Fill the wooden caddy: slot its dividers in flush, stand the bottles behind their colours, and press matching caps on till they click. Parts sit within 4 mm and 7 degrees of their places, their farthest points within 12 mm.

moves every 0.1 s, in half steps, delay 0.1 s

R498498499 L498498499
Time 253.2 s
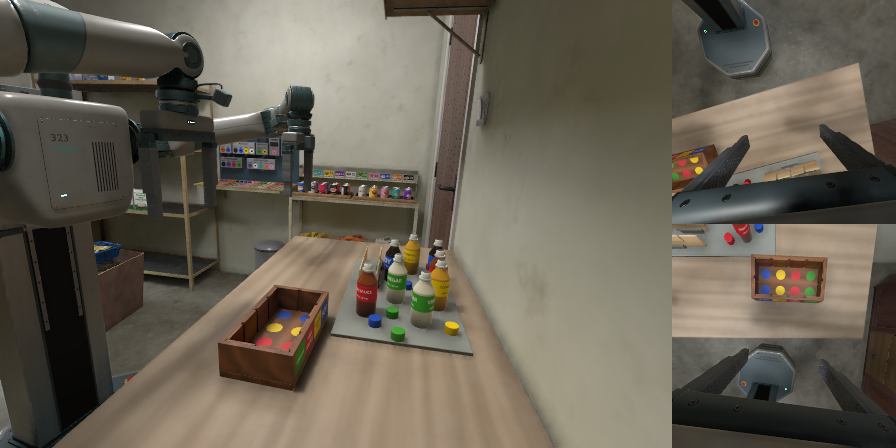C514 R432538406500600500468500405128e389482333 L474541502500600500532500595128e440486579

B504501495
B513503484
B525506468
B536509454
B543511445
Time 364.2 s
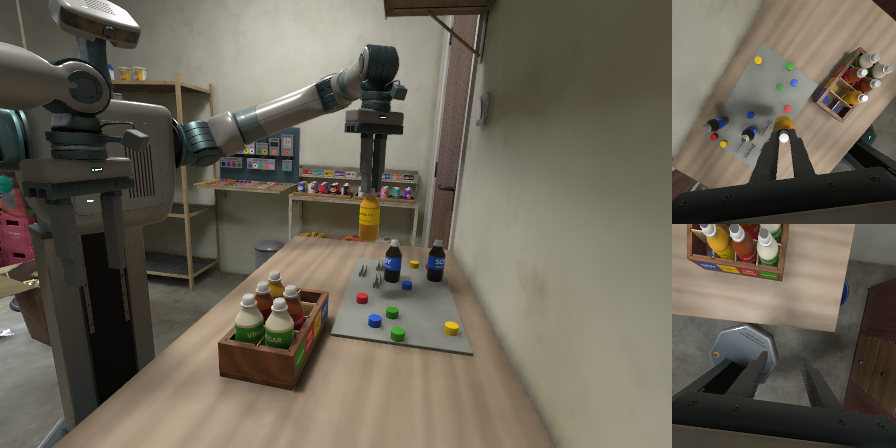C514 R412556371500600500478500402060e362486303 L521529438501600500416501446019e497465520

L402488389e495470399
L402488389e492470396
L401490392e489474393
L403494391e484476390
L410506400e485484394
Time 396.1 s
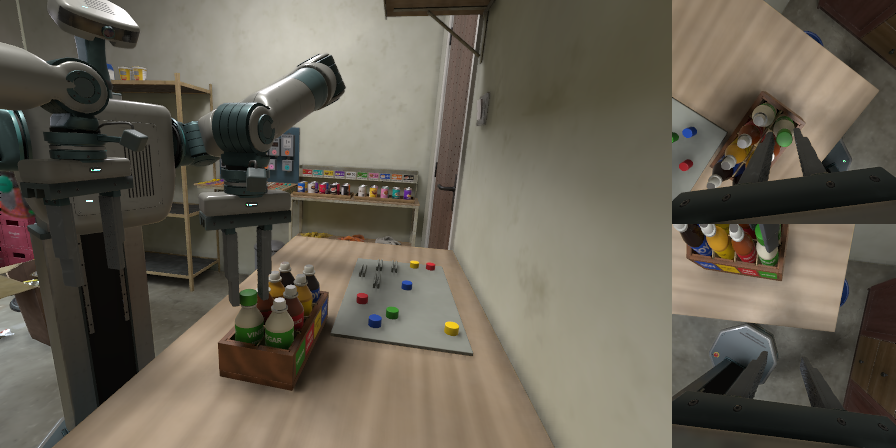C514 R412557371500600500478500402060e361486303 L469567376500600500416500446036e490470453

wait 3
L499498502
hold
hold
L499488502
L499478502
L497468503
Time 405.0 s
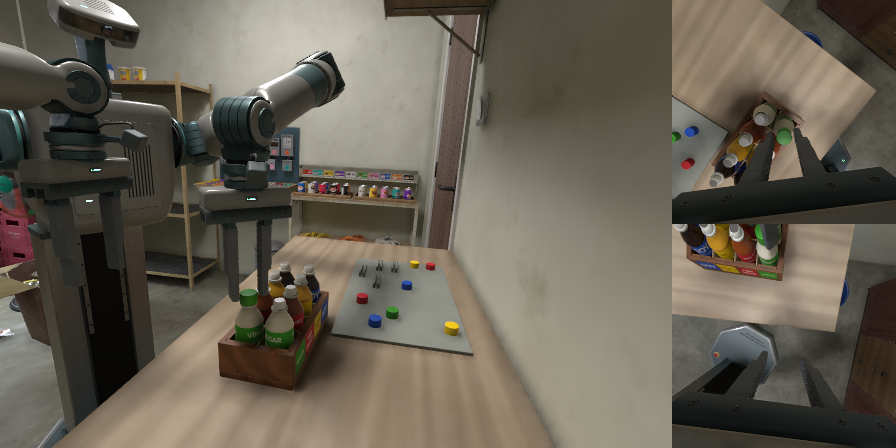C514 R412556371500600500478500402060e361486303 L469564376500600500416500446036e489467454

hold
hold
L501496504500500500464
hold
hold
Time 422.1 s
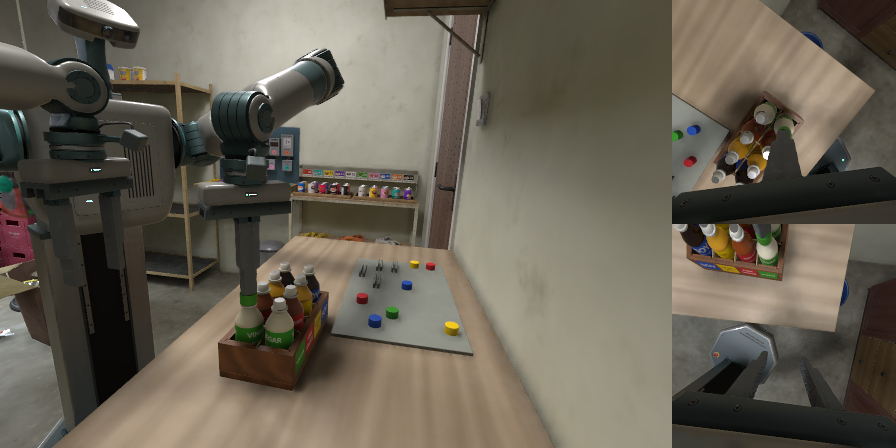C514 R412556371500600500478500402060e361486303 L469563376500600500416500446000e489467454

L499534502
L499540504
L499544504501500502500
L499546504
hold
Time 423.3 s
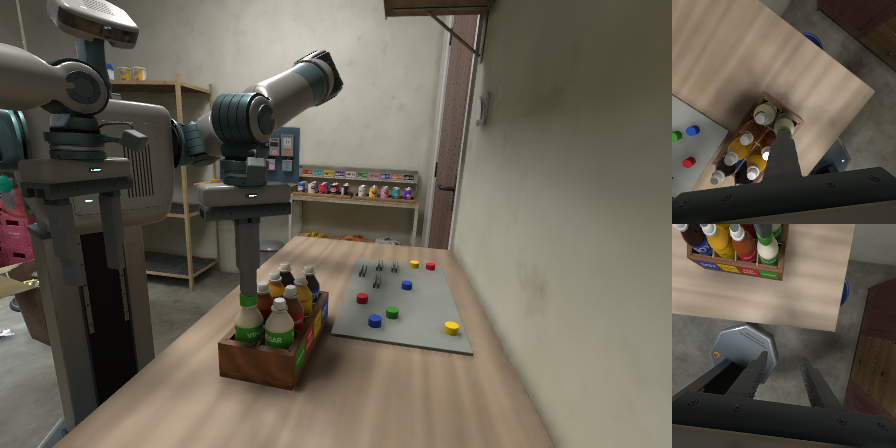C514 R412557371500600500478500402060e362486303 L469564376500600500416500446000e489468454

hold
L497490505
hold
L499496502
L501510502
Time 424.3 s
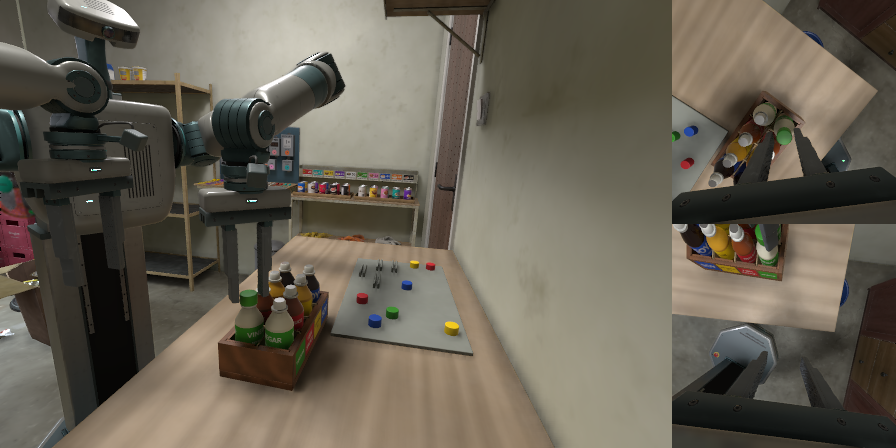C514 R412556371500600500478500402060e361486303 L469566376500600500416500446037e490469453

hold
L499500502500500500463
hold
hold
hold
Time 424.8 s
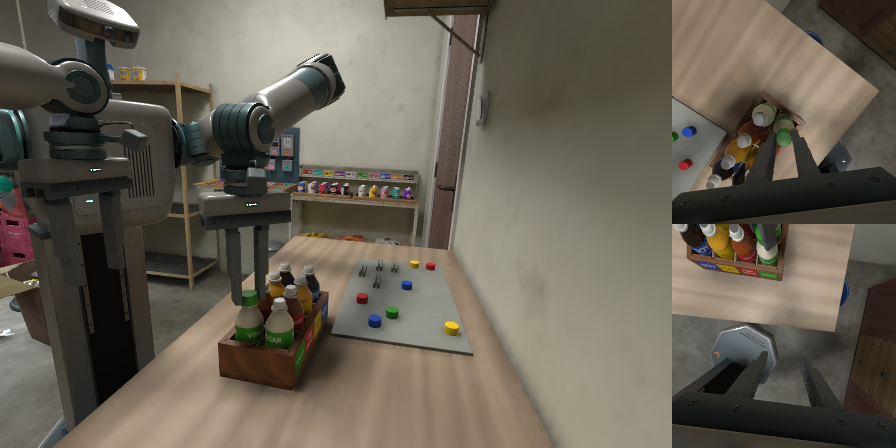C514 R412556371500600500478500402060e361486303 L469567376500600500416500446027e489469453

hold
hold
L499494502
L499486502
L499482502
L501480502
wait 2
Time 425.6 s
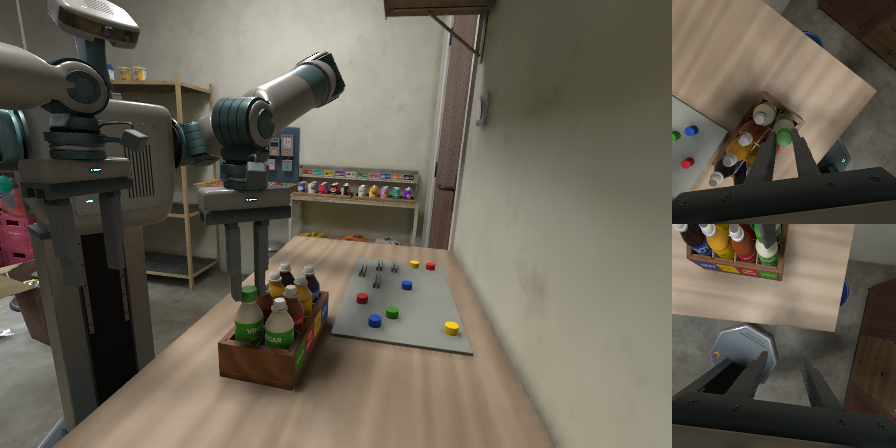C514 R412556371500600500478500402060e361486303 L469565376500600500416500446027e489468454

L499496502
L499496502
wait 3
L499506502
L499512502
L499516502
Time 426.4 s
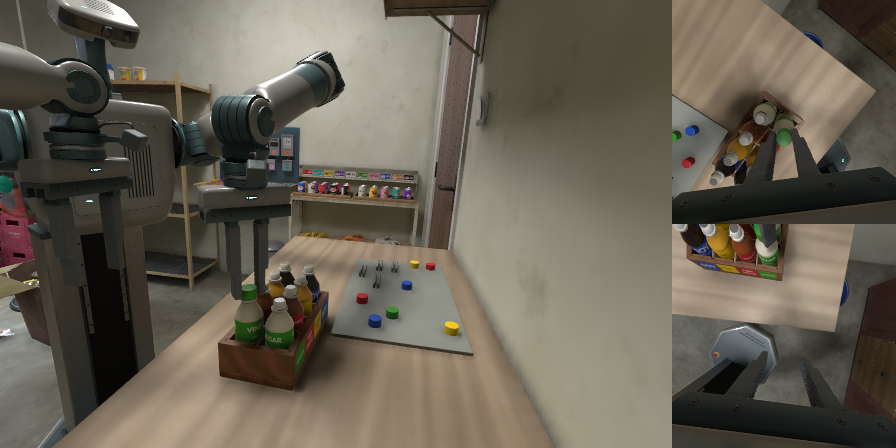C514 R412556371500600500478500402060e361486303 L469565376500600500416500446027e489469454

L499512502500500500513
L499506502
L499502502
hold
hold
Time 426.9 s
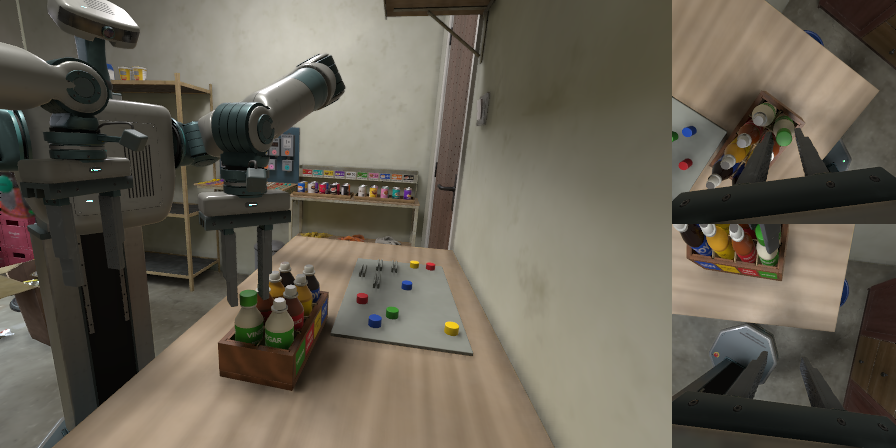C514 R412556371500600500478500402060e361486303 L469567376500600500416500446040e489470453

hold
L501484502e496492501
L504466505e496482507
L520446517e502474527
L543438531e512476547
L574460551e528492565
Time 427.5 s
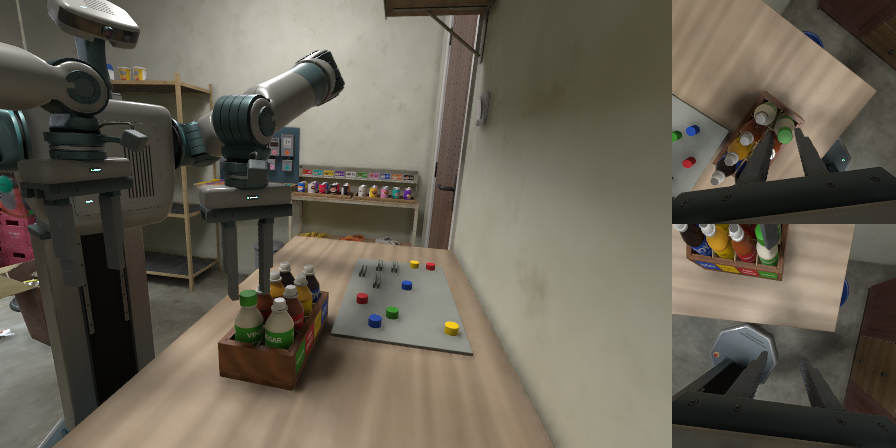C514 R412556371500600500478500402060e361486303 L470562377500600500416500446040e490466457

L598488565e539512576
L613516577e545528583
L619528579e543536583
L620532581e538536580
L620530581e534536580
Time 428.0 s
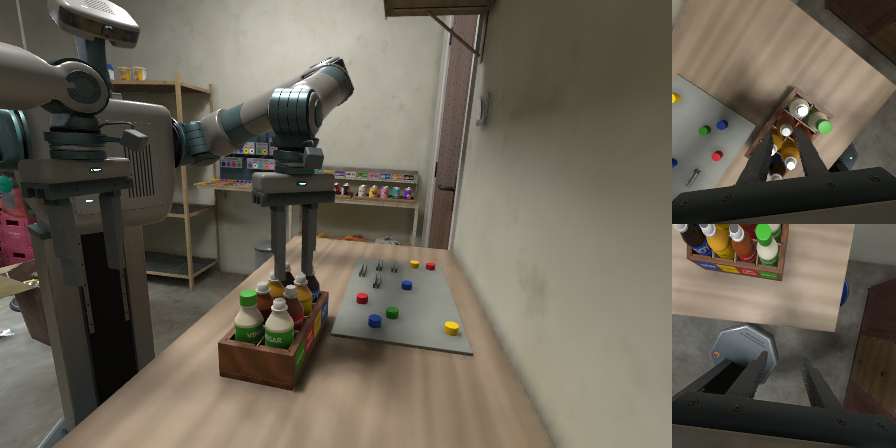C514 R412557371500600500478500402060e361486303 L488561388500600500416500446040e496468470

L620530581e530538574
L620532581e527540569
L622532581e525544563
L619532579500502500500e521542558
L617540578e519546551
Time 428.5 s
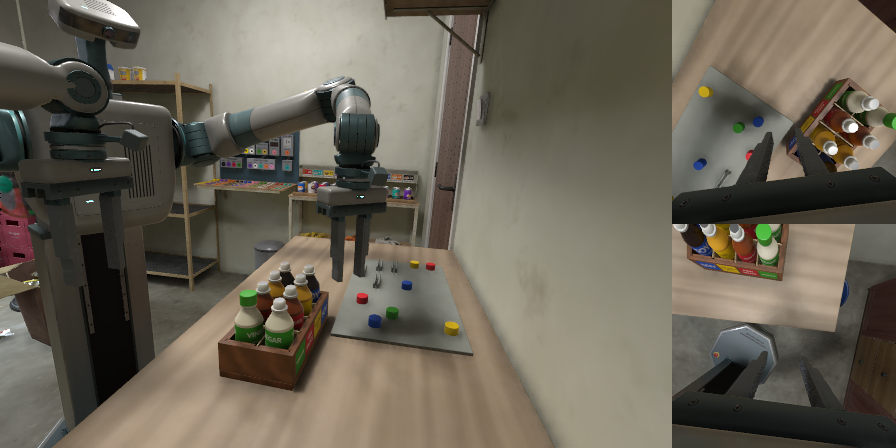C514 R412556371500600500478500402060e361486303 L515568405500600500416499446040e503477488

L610552574e516550541
L592572563e516556525
L571588548
L544584529
L522568517
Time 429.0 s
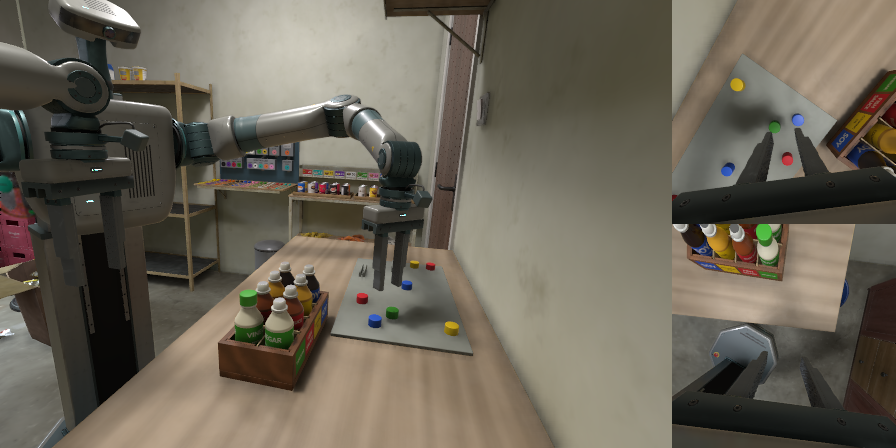C514 R412556371500600500478500402060e361486303 L535581418499600500415499447040e506488494

L508542506
L501522502
L498510501
hold
hold
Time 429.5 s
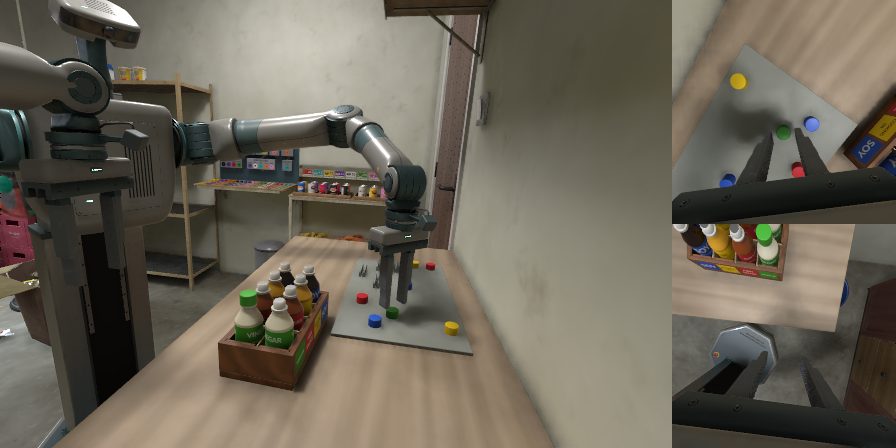C514 R412556371500600500478500402060e361486303 L537589419499600500415499447040e507491494

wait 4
L498496499
hold
hold
L498510501
L499524502
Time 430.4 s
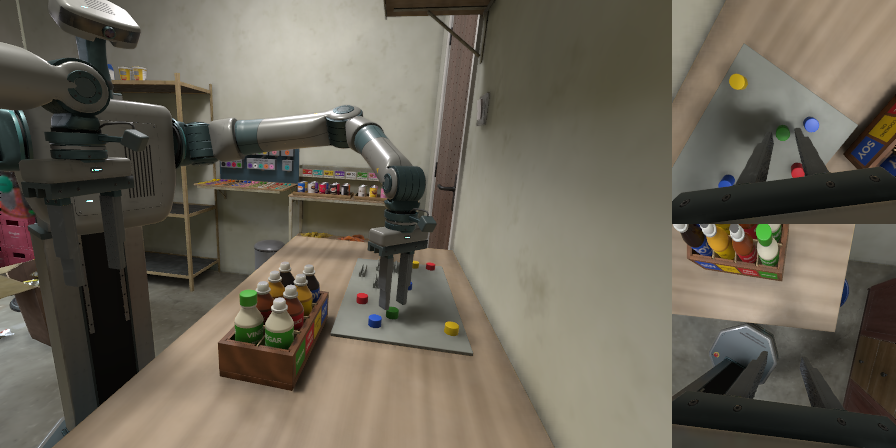C514 R412556371500600500478500402060e361486303 L537589419499600500415499447040e507491493

L499532502
L501532502499500498500
L500522500
hold
L498502501
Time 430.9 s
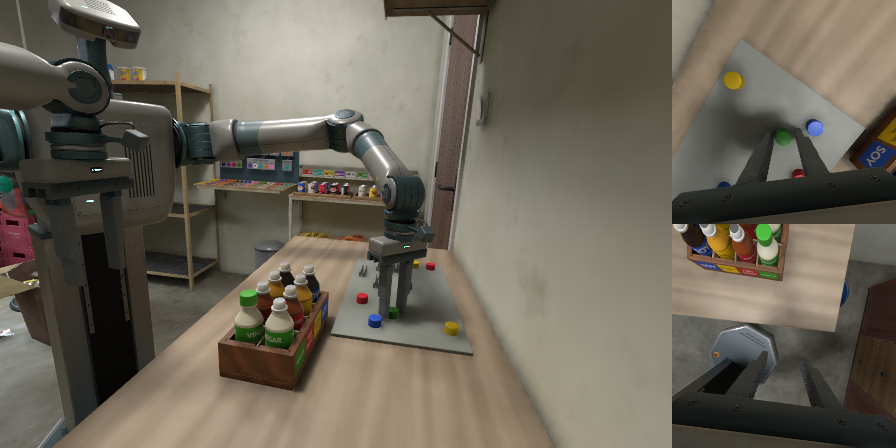C514 R412556371500600500478500402060e361486303 L537595419500600500415500447040e507494493

L496498501500500500460
hold
L498498501
hold
L498496501
L498486501
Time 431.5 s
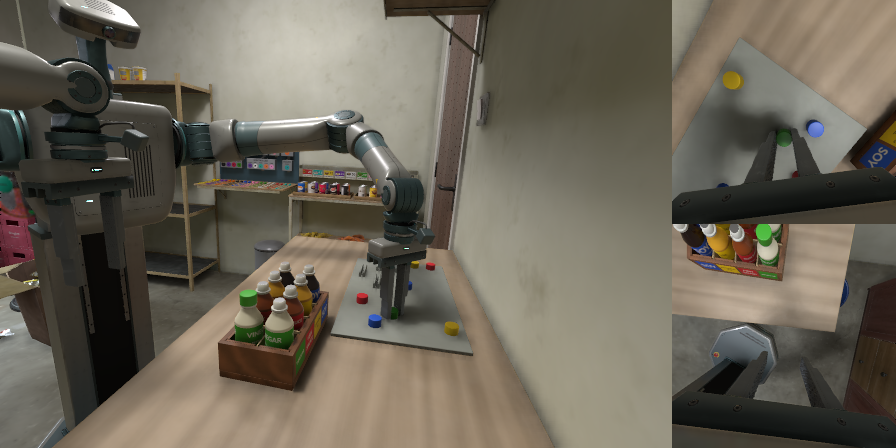C514 R412556371500600500478500402060e361486303 L537595419500600500415500447027e507494493

L496470499
L484442488
L466422477
L443414456
L424418441e486446458
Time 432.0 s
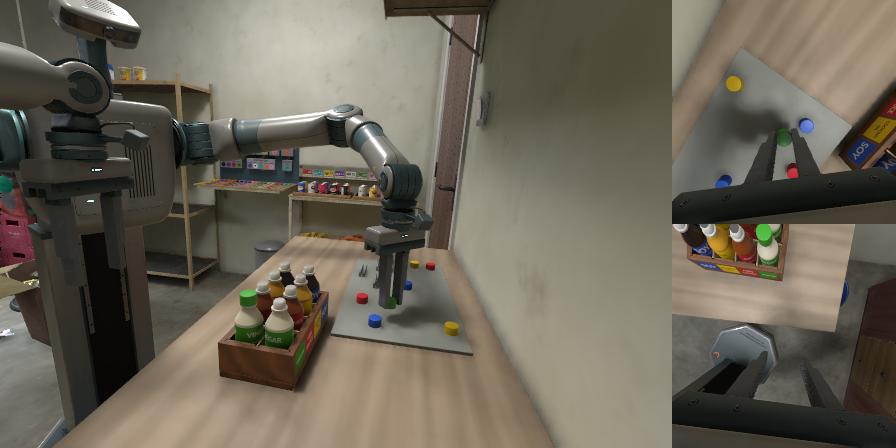C514 R412556371500600500478500402060e361486303 L534586417500600499415500447027e507490493

L412424428
L406428423
L404432422
L403432425
L403430425
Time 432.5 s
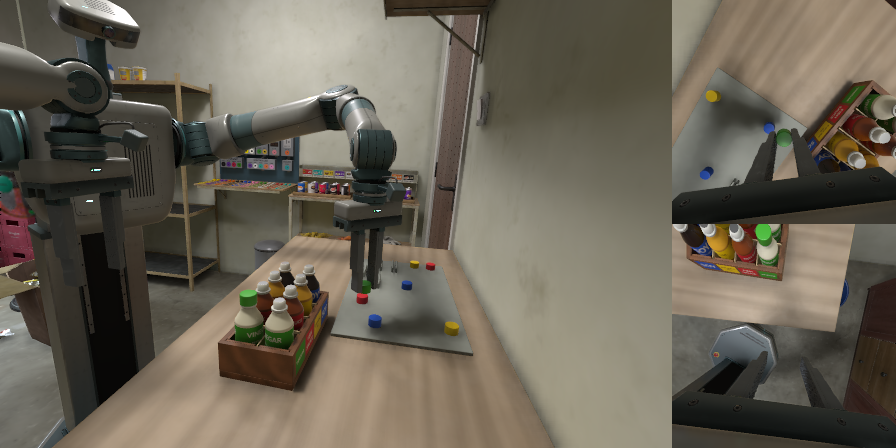C514 R412557371500600500478500402060e362486303 L517572402500600500415500447027e503480484

L404430424e468456428
L404430422
L404432422
L402432423
L405436426
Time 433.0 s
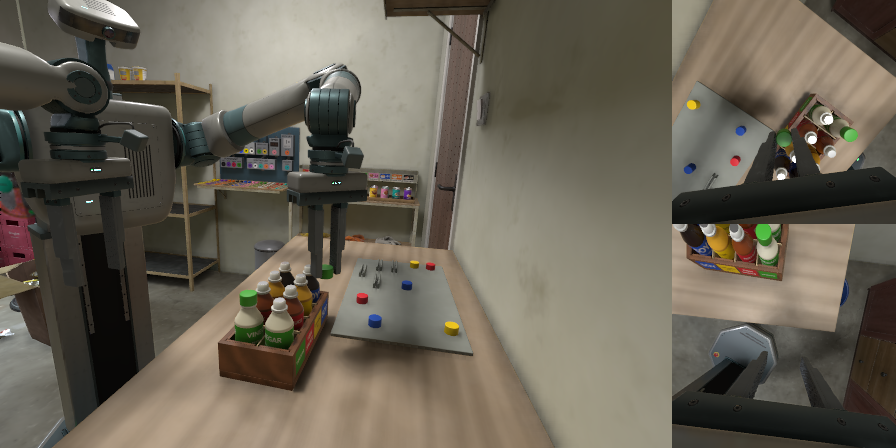C514 R412557371500600500478500402060e362486303 L498558386500600500415500447027e497470471

L411454431
L420478436
L443506456
L468524476
L488526493
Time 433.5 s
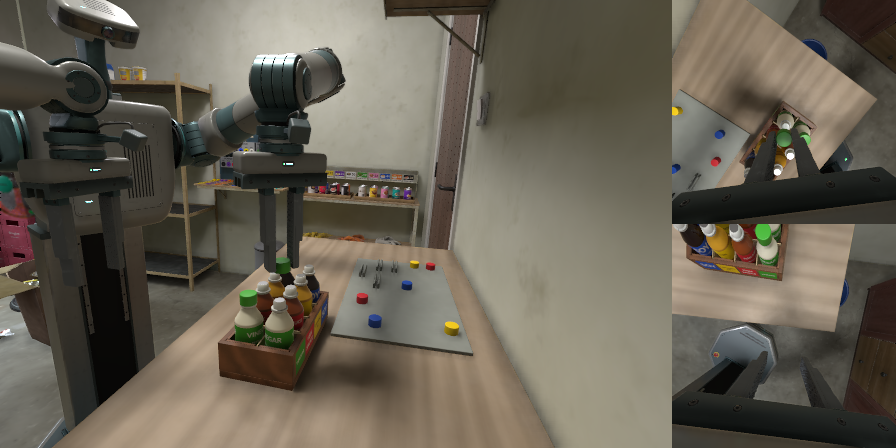C514 R412557371500600500478500402060e362486303 L481553373500600500415500447027e489466456

L496520501
Le500504494
L499504502
hold
hold
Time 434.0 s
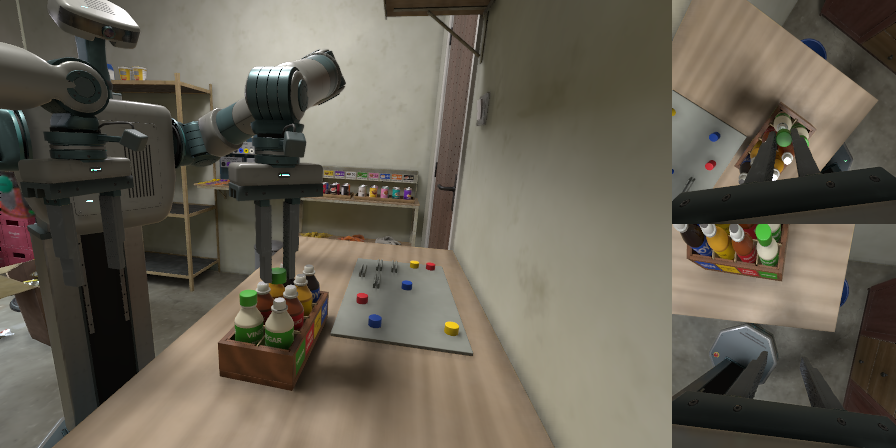C514 R412556371500600500478500402060e362486303 L481556373500600500415500447027e489467455

hold
hold
hold
L501498504
L502498506
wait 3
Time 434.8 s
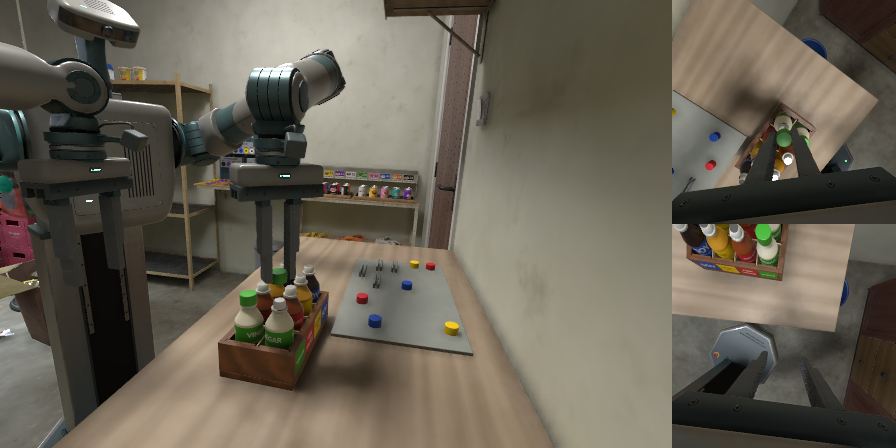C514 R412557371500600500478500402060e361486303 L481556373500600500415500447027e490467456

hold
L501506504
L501516504
L501530504
L501538504
L501538502
L501532502
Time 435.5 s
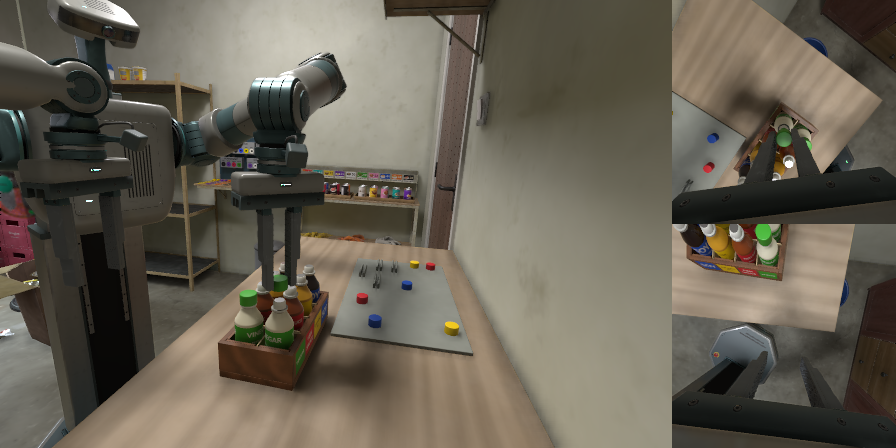C514 R412556371500600500478500402060e361486303 L482560373500600500415500447027e490469455

L499526502
L499524502
L499520502
L501516502500500500510
L501510502500500500509
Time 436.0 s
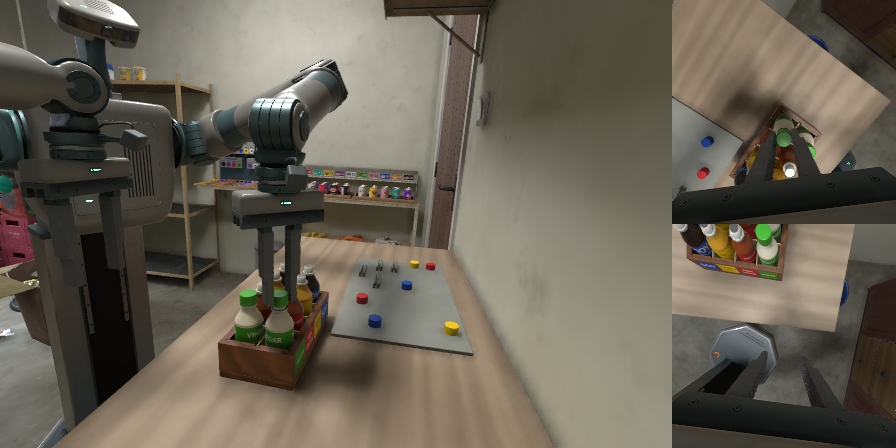C514 R412556371500600500478500402060e361486303 L482566373500600500415500447027e491473454

hold
hold
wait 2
L499488502
L499478502
L497468505
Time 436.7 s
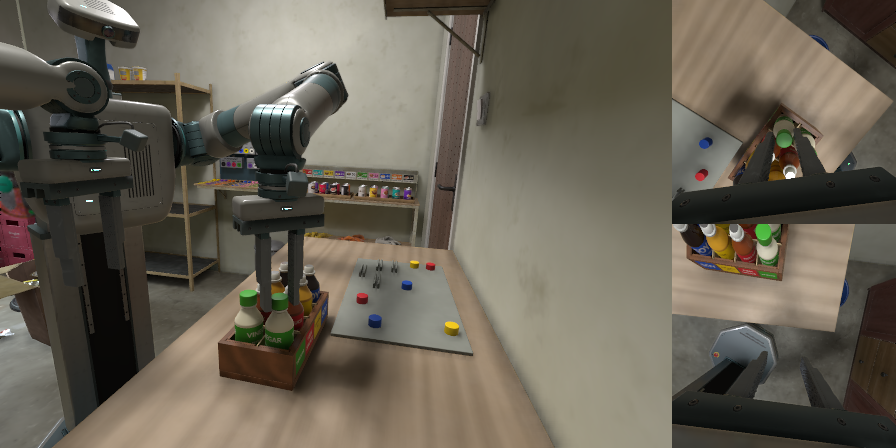C514 R412557371500600500478500402060e361486303 L482567373500600500415500447036e491473454

L497468505
L497476505
L499486502
hold
L499496502500500500464
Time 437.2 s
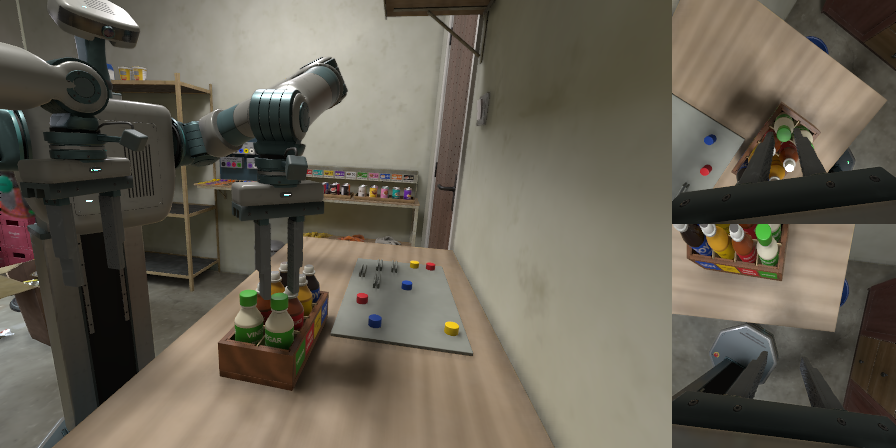C514 R412556371500600500478500402060e361486303 L482562373500600500415500447036e491470455

L499498502
hold
hold
hold
L499504502
L499512502
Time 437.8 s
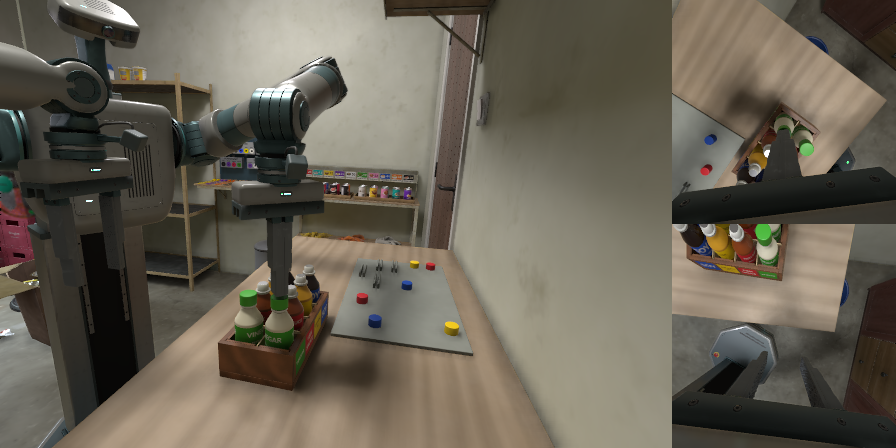C514 R412557371500600500478500402060e361486303 L482562373500600500415500447000e491470455

L499518502
L499522502
L499528502
L501536502
L501546502
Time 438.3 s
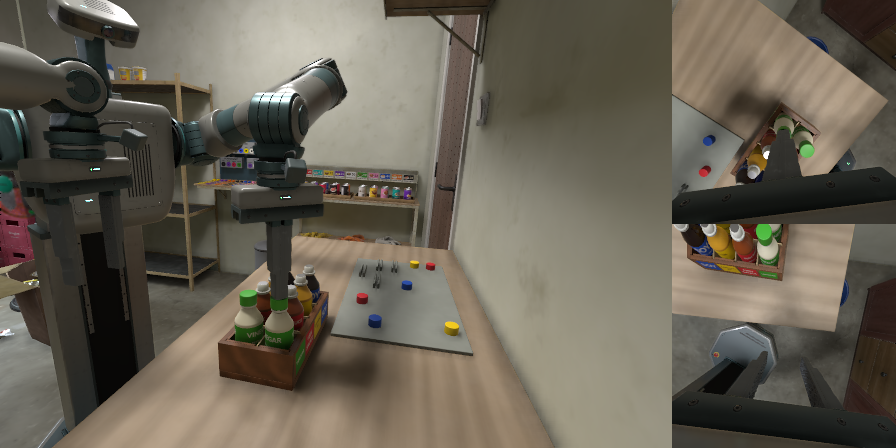C514 R412556371500600500478500402060e362486303 L481564373501600499416500446000e491471455

L501552502
L501554502
hold
hold
L499536504
L502518506e500502500
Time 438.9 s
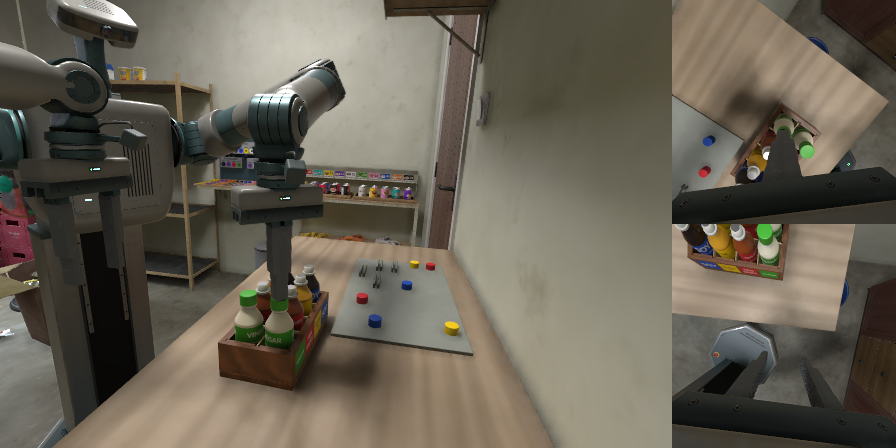C514 R411556371500600500478500402060e362486303 L482564373501600499416500446000e491472454

L506484513
L514452525500500500511
L534448559
L550460592498500499520
L566490618
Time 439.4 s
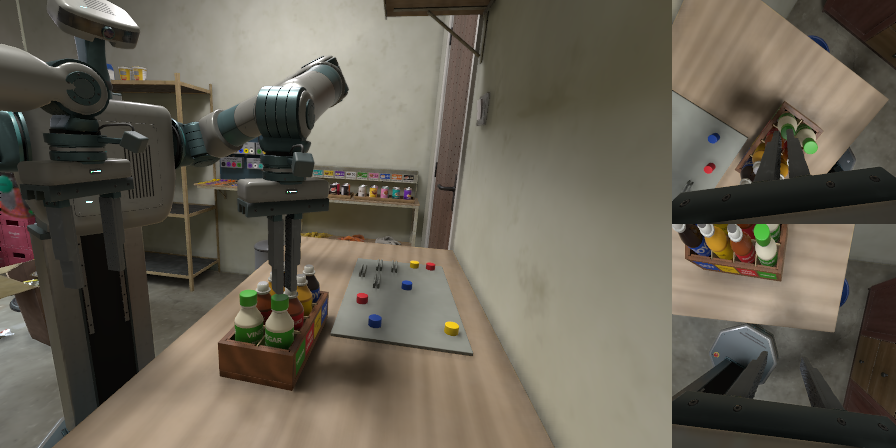C514 R412557370500600500478500402060e361486303 L484560376500600500416500446011e492469458

L575514626500500500510
L577524625e536514614
L577526625502500501509e531518612
L574524624e525520613
L575524626500498500500e521524615
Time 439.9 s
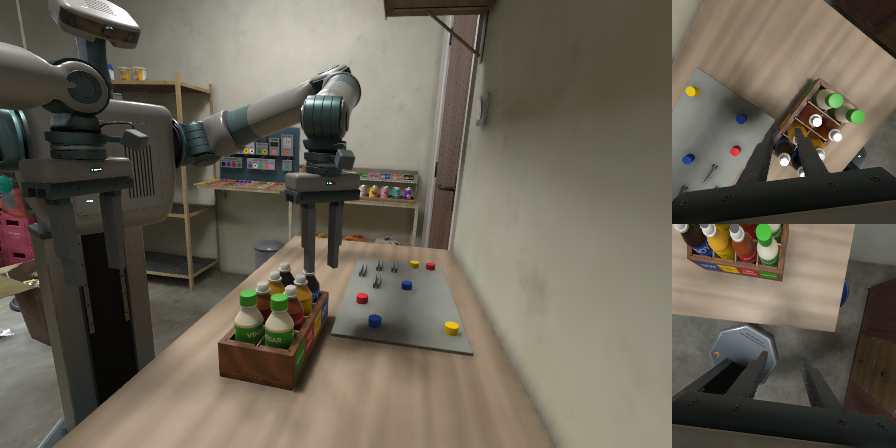C514 R412556371500600500478500402060e361486303 L499561400500600500415500447039e499469482

L575526626e517526612
L574532624
L571546614
L564568604
L546592578e516572554
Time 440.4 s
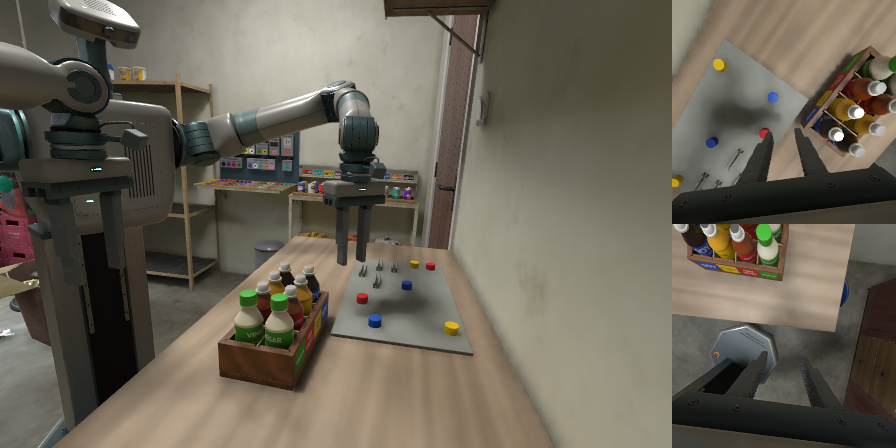C514 R412556371500600500478500402060e361486303 L514567425500600499416499446039e503474506

L530606554e517580530
L514596527e515570510
L505572511
L499544504
L498524501
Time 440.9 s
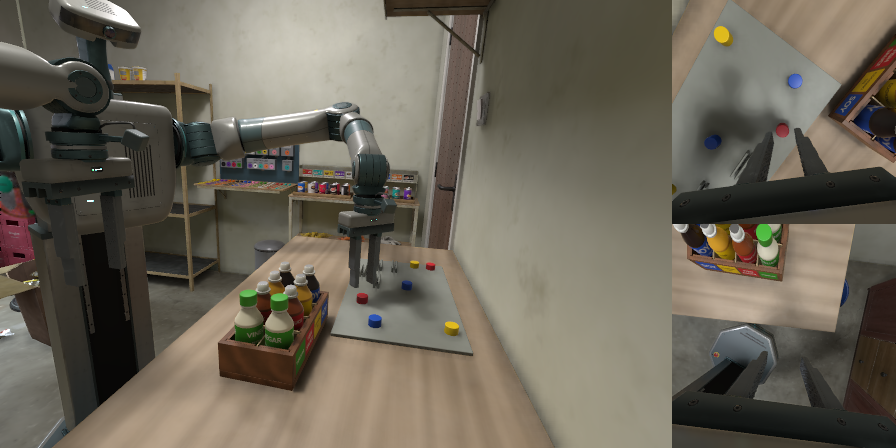C514 R412556371500600500478500402060e361486303 L521587435500600500416500446039e506488514

L498510501
L498504501
L498502501
hold
hold
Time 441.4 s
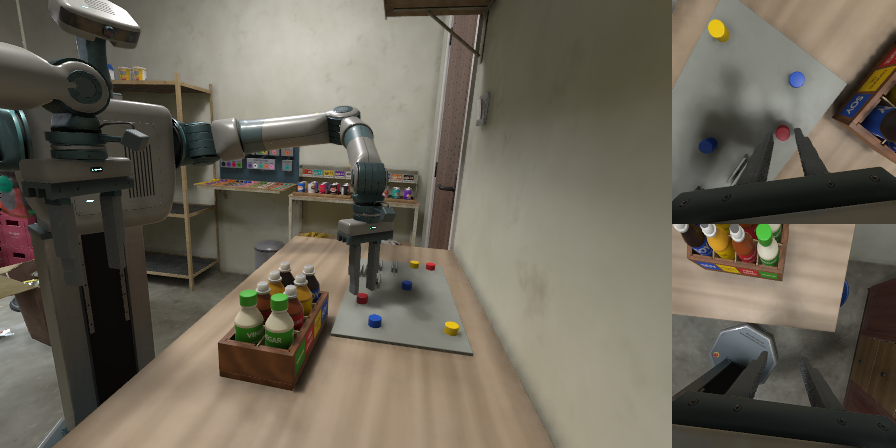C514 R412556371500600500478500402060e362486303 L521589435500600500416500446039e506489513

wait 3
L498498499
hold
hold
L498498499
hold
hold
L499510502
L501524504
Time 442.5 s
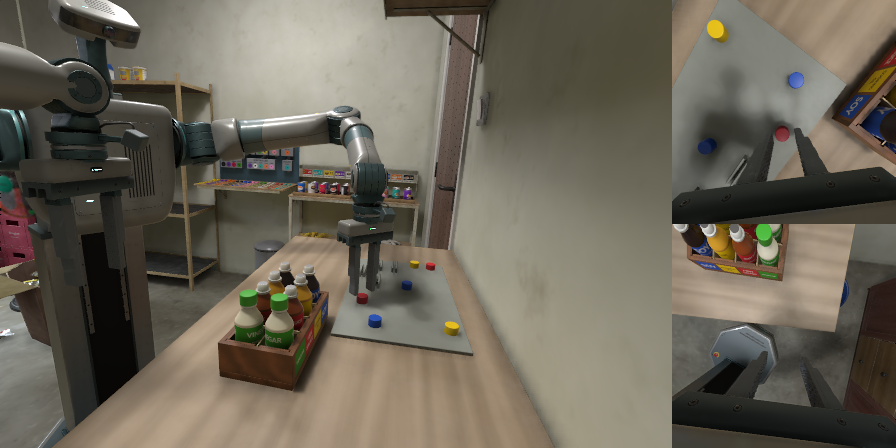C514 R412556371500600500478500402060e361486303 L521589435500600500416500446039e506489513

L502532506
L501532504
L499520502
hold
L498502501
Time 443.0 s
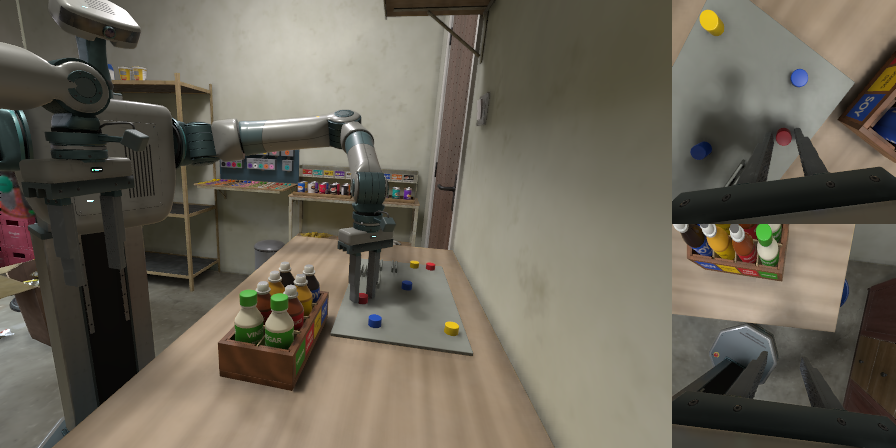C514 R412556371500600500478500402060e361486303 L521595436500600500416500446039e507492512

L498500501500500500461
hold
hold
hold
L498496501
L498484501
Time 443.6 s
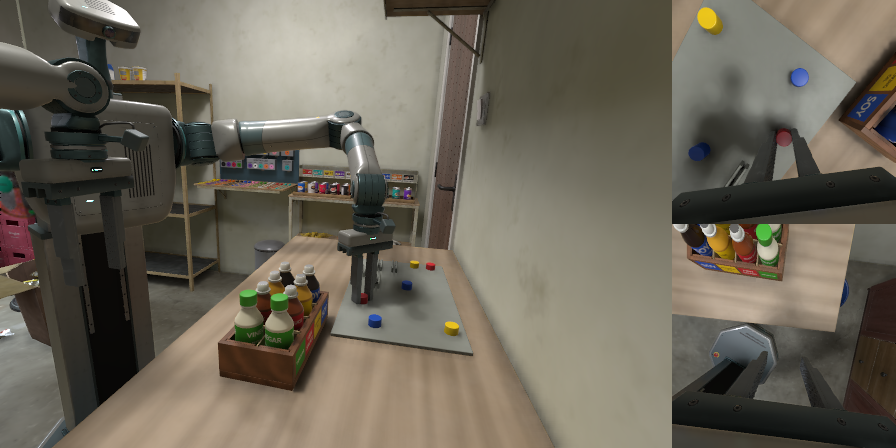C514 R412556371500600500478500402060e361486303 L521595436500600500416500446027e507493512

L498468499
L495436497
L489408493
L475388480e489442493
L459384466
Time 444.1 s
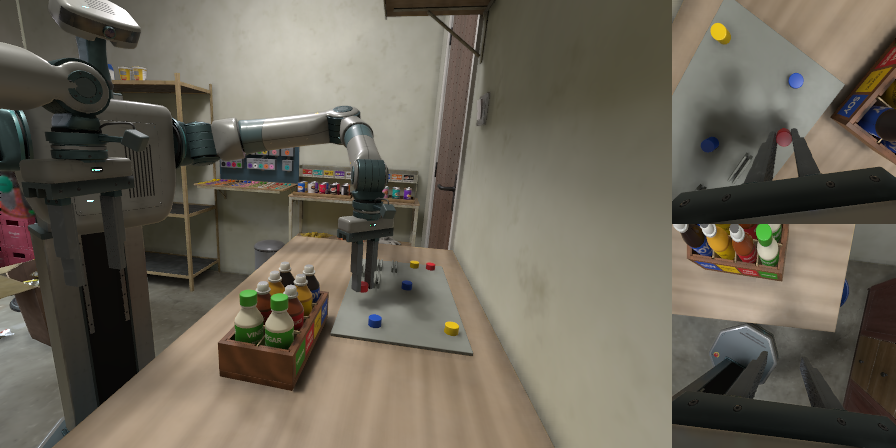C514 R412556371500600500478500402060e361486303 L521585435500600499416500446027e506489514

L438396445
L423412429
L411428418
L405438413e488452412
L403442412
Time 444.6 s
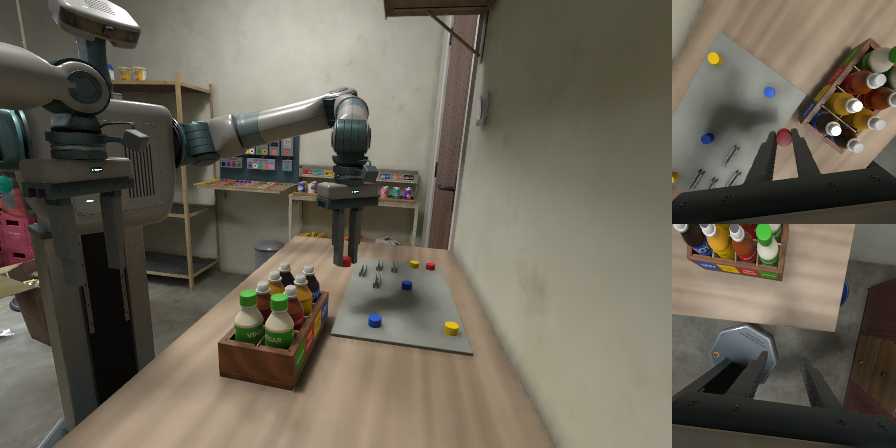C514 R412556371500600500478500402060e362486303 L508566422500600500416500446027e504477507

L401446413
L400446411
L400446411
L402446410e468460399
L403450412
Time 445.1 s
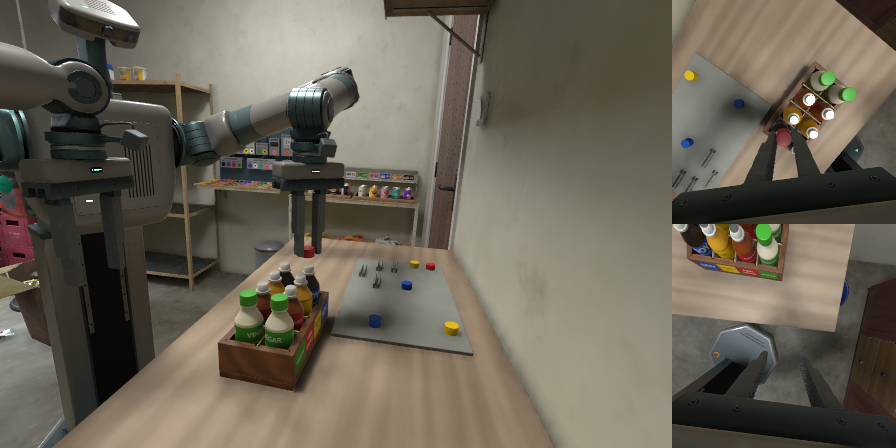C514 R412557371500600500478500402060e362486303 L486554402500600500416500446027e499466484

L409468419
L418492428
L443516450
L469528474
L487528491
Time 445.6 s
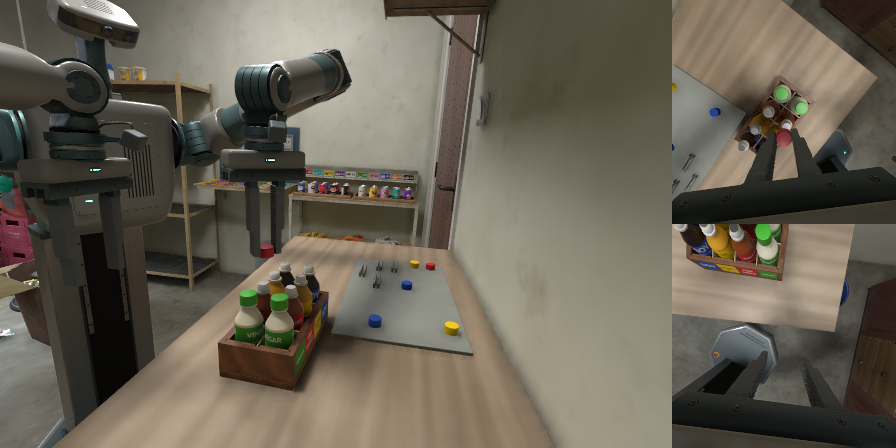C514 R412557371500600500478500402060e362486303 L472552389500600500416500446027e494463470

L496520501
L499510502
hold
hold
L499500502
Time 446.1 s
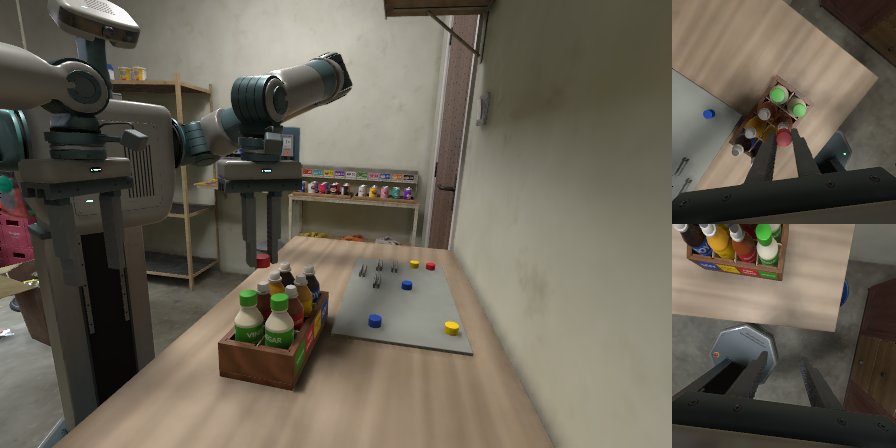C514 R412556371500600500478500402060e361486303 L471556389500600500416500446027e494465468

hold
hold
hold
hold
L501498504
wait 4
L499506502
L499516502500502500500
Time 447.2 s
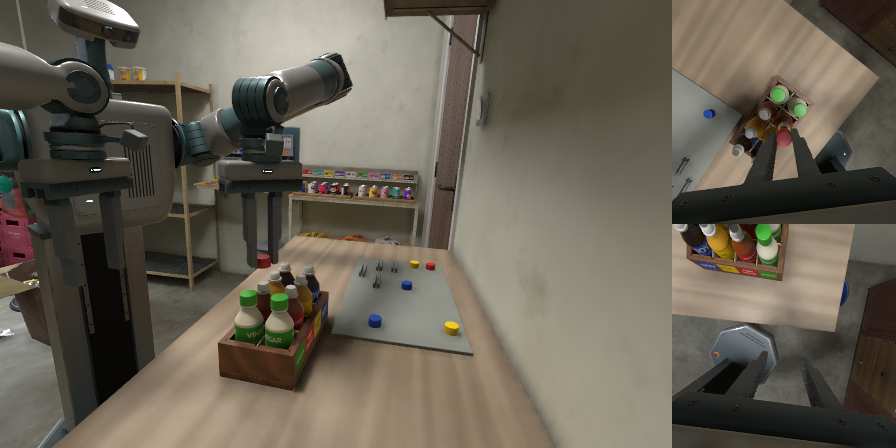C514 R412556371500600500478500402060e361486303 L472556389500600500416500446027e494465468

L499530502
L501538502
L500536500
L498532501
L499526502
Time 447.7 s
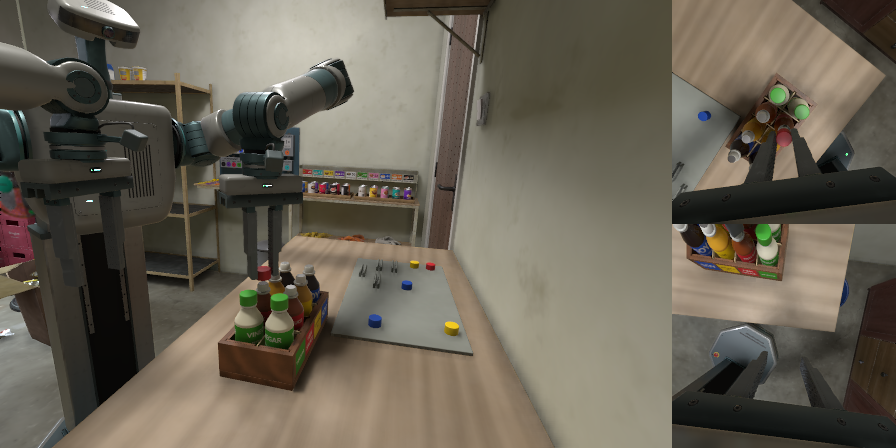C514 R412557371500600500478500402060e361486303 L472563389500600500416500447027e495469467

L499524502e502512491
L499520502
L499518502500500500510
L499510502500500500509
hold
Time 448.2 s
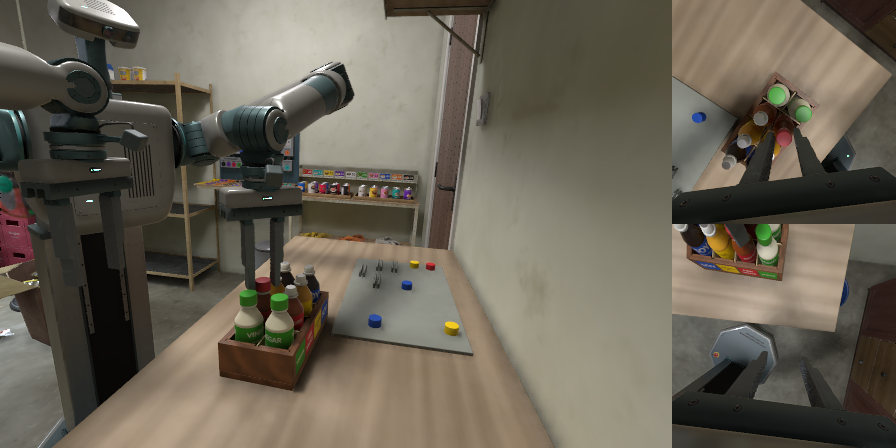C514 R412557371500600500478500402060e361486303 L472567389500600500416500446036e496471466

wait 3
L499490502
L499478502
L499470502
L499468502
L499476502
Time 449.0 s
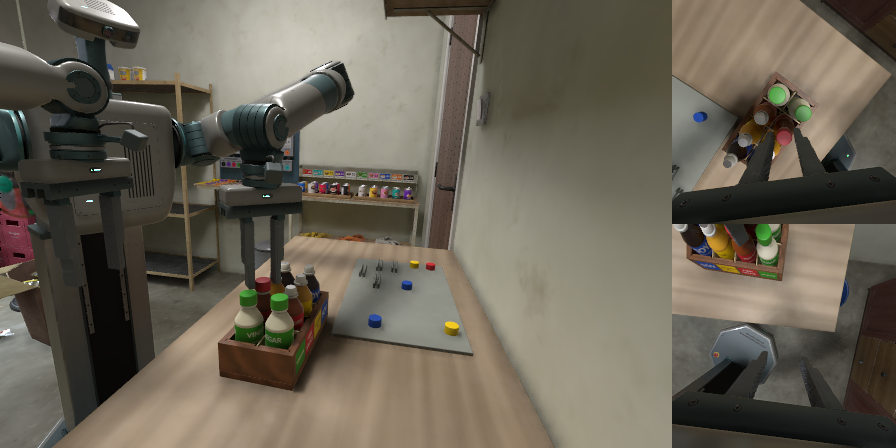C514 R412557371500600500478500402060e361486303 L472565389500600500416500447036e495470466

hold
hold
L499496502500500500464
hold
hold
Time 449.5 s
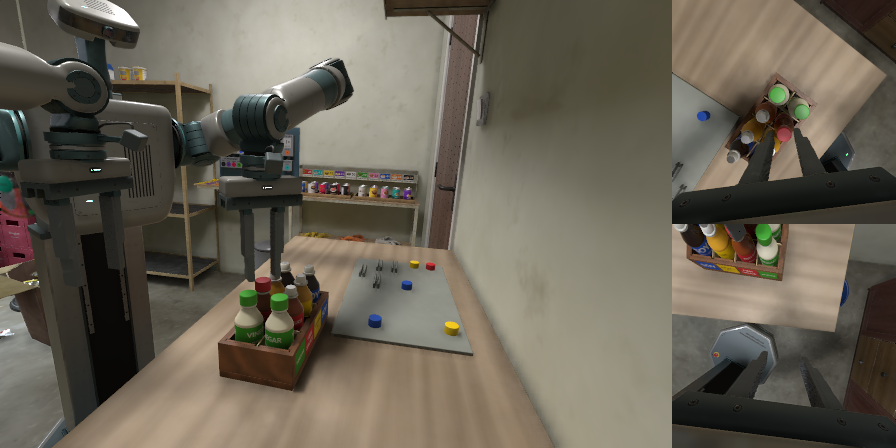C514 R412557371500600500478500402060e361486303 L472562389500600500416500447034e495468467

hold
L499500502
L499506502
L499512502
L499518502
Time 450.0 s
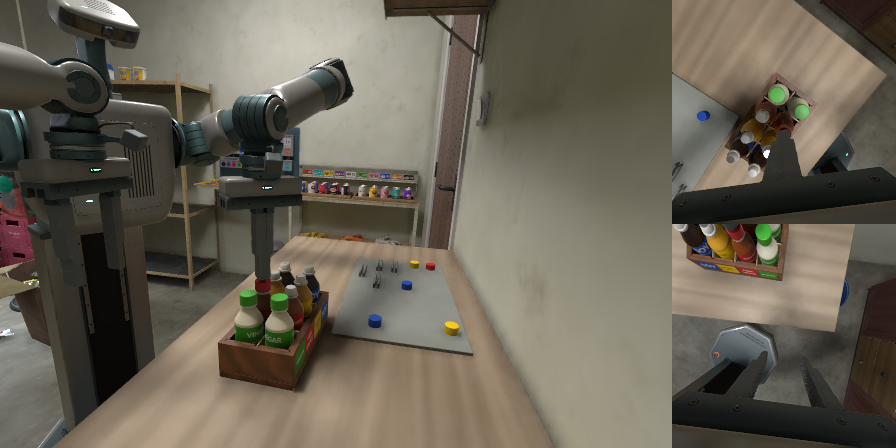C514 R412556371500600500478500402060e361486303 L472563389500600500416500446000e495468467

L500522500
L499528502
L501538502
L501546502
L501554502
